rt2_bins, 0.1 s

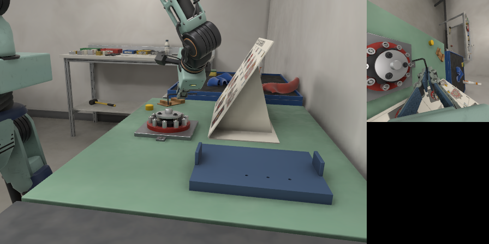R 475 241 952, -28 76 -59, -20 55 81, 3. Base. Camera 623 -681 1137, -14 95 -29, 99 15 2

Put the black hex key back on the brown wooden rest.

0 125 137 127 117 122 149 255 128 128 128
